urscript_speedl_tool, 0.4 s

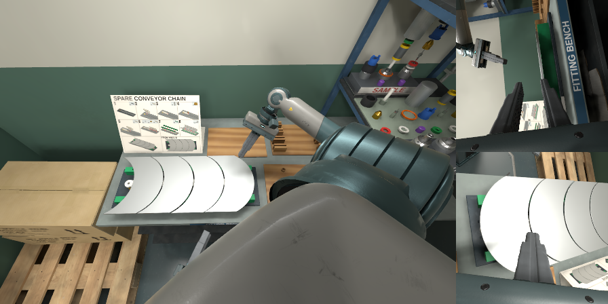R 56 647 454, -46 82 -33, -88 -38 28, 0. L -81 777 169, 40 -3 91, 1 100 3, 30. Base. Head -43 54. Camera 852, 0 81 58, 100 0 0

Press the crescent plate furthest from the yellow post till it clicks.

speedl(in_tool([0.010, -0.012, 0.116, 0.62, -0.36, -0.04]), a=5) # right
rq_move(255) # right
speedl(in_tool([0.000, 0.000, 0.000, 0.00, 0.00, 0.00]), a=5) # left
rq_move(194) # left
set_base([0.000, 0.000, 0.000])
set_head([0.00, 0.00])
